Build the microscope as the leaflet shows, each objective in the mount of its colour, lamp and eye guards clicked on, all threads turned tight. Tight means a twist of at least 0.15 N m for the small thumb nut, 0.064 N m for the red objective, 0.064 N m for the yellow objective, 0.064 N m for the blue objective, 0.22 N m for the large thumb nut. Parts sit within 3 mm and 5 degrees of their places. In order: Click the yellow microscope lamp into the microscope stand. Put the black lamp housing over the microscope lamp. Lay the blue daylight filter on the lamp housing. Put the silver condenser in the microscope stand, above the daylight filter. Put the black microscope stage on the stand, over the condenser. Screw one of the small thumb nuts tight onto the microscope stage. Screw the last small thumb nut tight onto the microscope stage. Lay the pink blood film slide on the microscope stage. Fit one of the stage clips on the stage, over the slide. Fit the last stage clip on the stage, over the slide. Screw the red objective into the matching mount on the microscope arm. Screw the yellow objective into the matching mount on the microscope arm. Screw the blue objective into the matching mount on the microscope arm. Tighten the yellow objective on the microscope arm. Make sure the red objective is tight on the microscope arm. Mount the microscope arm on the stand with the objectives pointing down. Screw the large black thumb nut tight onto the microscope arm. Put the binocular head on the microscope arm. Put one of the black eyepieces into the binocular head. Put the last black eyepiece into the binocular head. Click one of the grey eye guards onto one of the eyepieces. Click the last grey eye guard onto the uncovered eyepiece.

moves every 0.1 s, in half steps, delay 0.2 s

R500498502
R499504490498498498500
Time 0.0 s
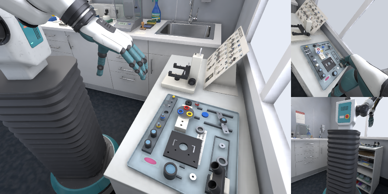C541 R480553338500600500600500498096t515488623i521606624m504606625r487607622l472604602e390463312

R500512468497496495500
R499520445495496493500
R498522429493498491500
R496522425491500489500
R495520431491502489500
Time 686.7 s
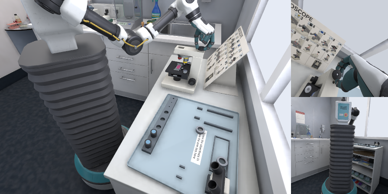C541 R569577434500600500593500464027t509525624i524567625m506566625r490540557l478540552e478568423

R498494500500432498500t504498501i499502500r500499504l501499503
Rt503500501m500501500r500501505l500500505
R495496503502494500500l500500504
Rt501501500r500501503
R496496501500500500500r500500502l500500502
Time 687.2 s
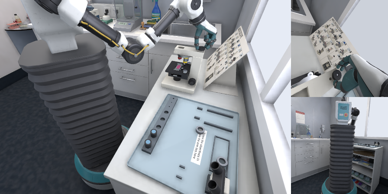C541 R569577434500600500598500521037t514521625i524572625m506572625r490540563l479539557e480570414

Rt501506500i500495500m500496500r500500502
R496500497500502500500
R496500497t500502500i500495500m500496500
Rt500499499i500495500m500496500
R498498502500510500500i500499500m500495500
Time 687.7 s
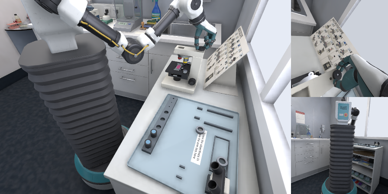C541 R568577434500600501598500521029t515524625i524568625m506569625r490540566l478539560e480571414

R498498502500526500500t500501500i500499500m501500500
R496496501500538500500t501512498i499496499m500498499r500500499l501500499
R494496499498542500500t502521495i499491497m500494497r500500497l501500497
R496496499498544500500t502522494i499489497m499491496
R498496500500544500500i498488497m499489496r500500497l501500497
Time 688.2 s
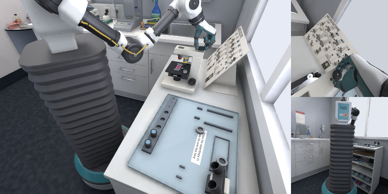C541 R568577434499600501600500502027t515525624i524567626m506567625r490540565l479539559e478570419

R498496498500546500500t505522493i497488496m499487495r500500497l501500497
R496496497500546500500t508522493
R497494495498546500500t510523493i498490497r500500497l500500498
R495494495498546500500t513522493r500500497l500500498
R495494495498538500500
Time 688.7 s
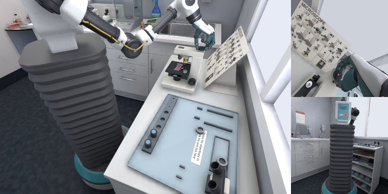C541 R569577435500600501593501464024t508527623i525564625m506568625r491540561l480539555e478567424

R496494501500520500500t513523493i497488496m500492497r499501498l500501498
hold
Rt514522493
Ri497487496r500501499l500501499
Rt511517496i497490497m500494498
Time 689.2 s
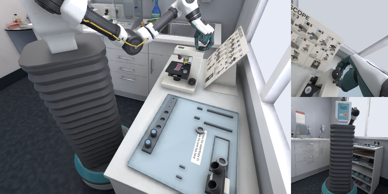C541 R568577434500600500584500446022t510528623i525565625m506564624r490541557l479541552e479565426

R497496504500502500500t504506499i499497499m500498499
Rt500499500i500501500m500501500r500499501l500499501
R497496504t500497500i500503500m500503500
R497492504t501495500i500505500m500505500
R498472502t504483500i500517499m500518500r500500502l501499503
R499450494t504481501i499519500m500523501r500501505l501499504
R507444465t504486501m500516501l500500502
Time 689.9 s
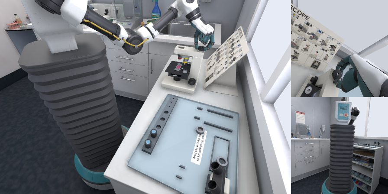C541 R568577434500600500584500446032t509523624i525570625m506569624r490540558l478540553e480564427

R513458431502498502500m500506500r500500503l500500502
R520470396t502499500r500500502l500500502
R521478372501496504500t501500500r500500502l501499503
R519484361501496504500r500500502l500500502
R515488361r500500502l500500502
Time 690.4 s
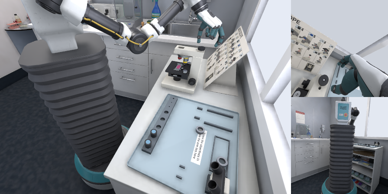C541 R572566418499600501584502446066t514506625i524587625m506588625r490541563l478539557e488562414

R509494362502498502500
R504498363501498504500r500499501
R498504363501496504500
R495510360502496502500
R489518361502498502500
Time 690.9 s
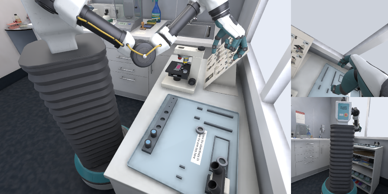C541 R576566383495600503586506449067t515506625i524587625m506588625r490540566l478539559e492563381

R484524365502498502500
R480532368502498502500
R475540371504498503500
R470552377504498503500
R468560381502496502500
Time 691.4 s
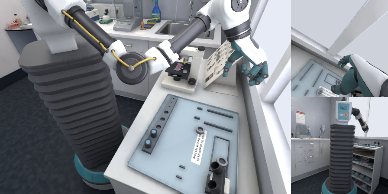C541 R573573347492600504587509451067t515506625i524587625m506588625r490540566l478539559e481557344

R465566386502496502500
R462572392502498502500
R457582397502498502500
R456588405502498502500
R457590415502498502500
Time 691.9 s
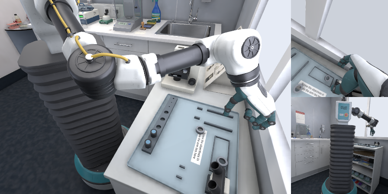C541 R564591317489599506588513454067t515506625i524587625m506588625r490540566l478539559e465538319

R458588426
R462578440500498502500
R470562456
R478542471
R484526484500500502500
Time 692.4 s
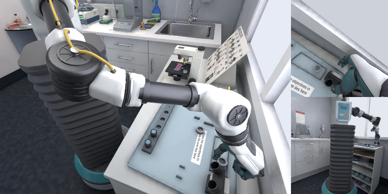C541 R554613297487599508588515456067t515506625i524587625m506588625r490540566l478539559e460542319

R491510495
hold
hold
R498496502
hold
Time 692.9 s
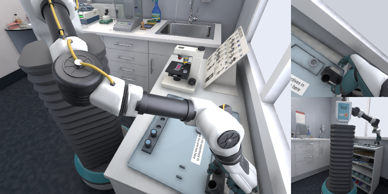C541 R552618294486599508588516456067t515506625i524587625m506588625r490540566l478539559e460545320

hold
R497508504498500498500
R497524504
R496536501
R498538502
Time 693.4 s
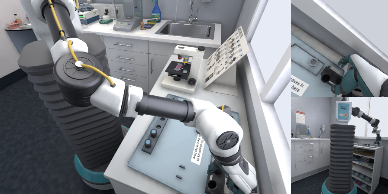C541 R552621294487599507588515456067t515506625i524587625m506588625r490540566l478539559e460548322

R497532504
R497524504
R497512504
hold
hold
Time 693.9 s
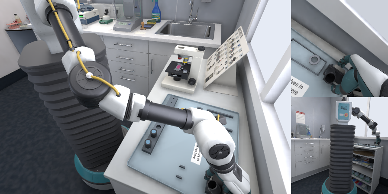C541 R552629294487599507588515456067t515506625i524587625m506588625r490540566l478539559e463555327

hold
hold
hold
R495492503
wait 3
Rt500504500i500495500m500495500
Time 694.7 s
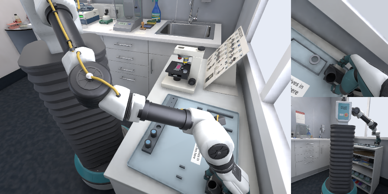C541 R552629294487599507588515456067t515506625i524587625m506588625r490540566l478539559e462555327

hold
Rt500504500i500495500m500495500
Rt500504500i500495500m500495500
Rt500504500i500495500m500495500
Rt500504500i500499500m500495500
Rt500504500i500501500m500501500
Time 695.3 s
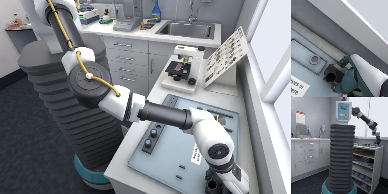C541 R552629294487599507588515456055t515512625i524581625m506581625r490540566l478539559e462555327

Rt501511499i499494499m500495499r500500499l501500499
Rt502525495i499487498m500488497r500500497l501500497
Rt503535491i498481497m499481495
Rr500500497l501500497
R497488504t503535490i498480497m499480495r500500497l501501497
R497478504r500500497
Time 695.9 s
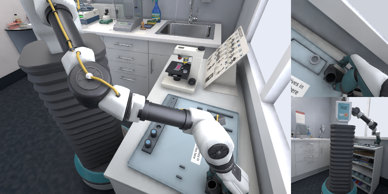C541 R552629294487599507588515456049t515515624i523579625m506579625r490540563l479539557e462555327

R498466502r500500497l500500498
R498456502r500500497l500500498
R495458503
R495464503
Rt502535490i499480496r499501499l500501499
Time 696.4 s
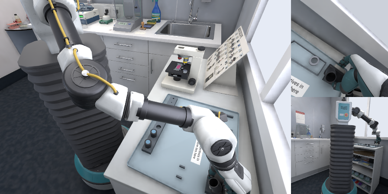C541 R552624294487599507588515456049t515516624i523579626m506579625r491540559l479540553e460549322

R500486502
hold
R497492504t502535490r500501499l500501499
hold
hold
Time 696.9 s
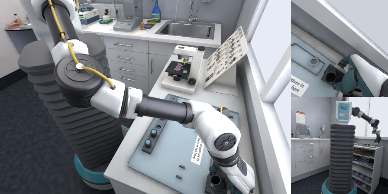C541 R552621294487599507588515456049t515516624i524579626m506579625r490540558l479541552e460547321

R503484523r500501499
R510472546
R518458577
R525448600t502535490r500502499
R531440617
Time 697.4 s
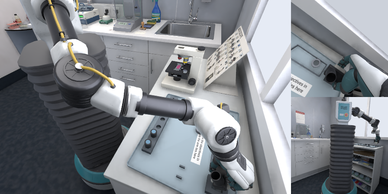C541 R554618300487599507588515456049t515516624i524579626m506579626r490542556l478541551e460546320

R532438621500498500500
R532440623
R532440621
R534440624
R534440624
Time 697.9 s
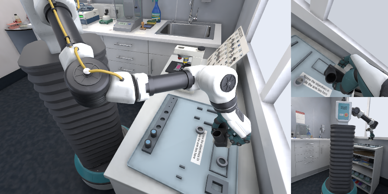C541 R562605329487599507589515456049t514516624i524579626m506579626r490543556l478541551e465556330

R534440622500498500500
R534438624
R534438622
R532440619
R532440619
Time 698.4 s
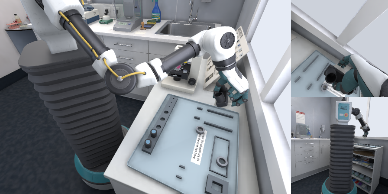C541 R571591360487599507589515457049t514516624i524579626m506579626r490543556l478541551e481568361

R530440619500498498500
R530438619
R532438619
R532438621
R532438621
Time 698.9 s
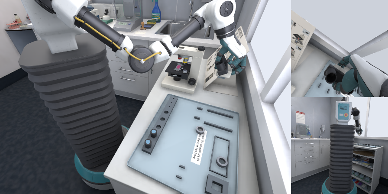C541 R579577390487599507589514458049t514516624i524579626m506579626r490543556l478541551e494561393

R529440615
R528444609
R520454590
R517462571500498498500
R510472546
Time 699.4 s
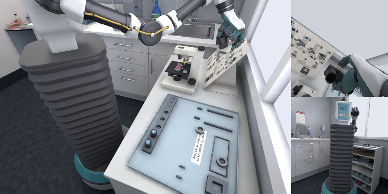C541 R588564419487599506589515458049t514516624i524579626m506579626r490543556l478541551e500543415

R506480529
R500486514
R497490506
hold
Rt504535490m500480493
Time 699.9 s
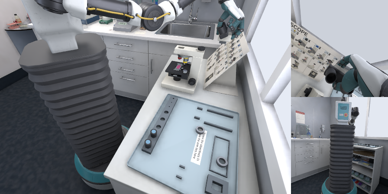C541 R591560429487599506590514459049t514516624i524579626m506579626r490543556l478541551e501537419

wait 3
R496494499
hold
hold
R496494499
hold
hold
B498502500
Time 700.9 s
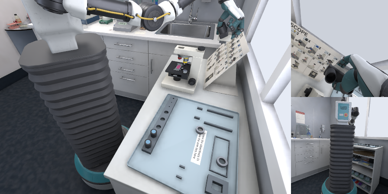C541 R591560428488599506590514459049t515515624i524579626m507579625r490543556l478541551e501537419

B492508500
B484516500
B476524499
B469530499
B464535499
